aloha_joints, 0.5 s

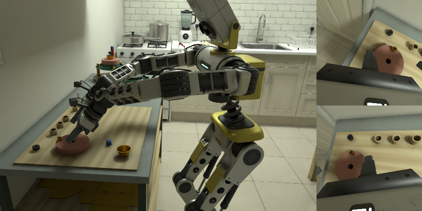R joints 81 9 -89 62 -135 62 63, 670 -32 91, 67 1 -74, 1 -100 0, 0. L joints 96 23 -116 74 60 -47 -109, 669 137 91, 67 1 -74, 1 -100 0, 0. Torso joints 386. Base. Camera 526 1049 575, -19 -91 -37, -98 19 2
[1.682, 0.401, -2.020, 1.286, 1.051, -0.820, -1.898, 0.00, 1.408, 0.162, -1.548, 1.085, -2.354, 1.090, 1.107, 0.00, 0.386, 0.000, 0.000, 0.000]

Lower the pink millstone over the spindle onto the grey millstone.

[1.591, 0.358, -2.031, 1.221, 0.970, -0.773, -1.841, 0.00, 1.335, 0.124, -1.576, 1.009, -2.411, 1.014, 1.135, 0.00, 0.386, 0.000, 0.000, 0.000]
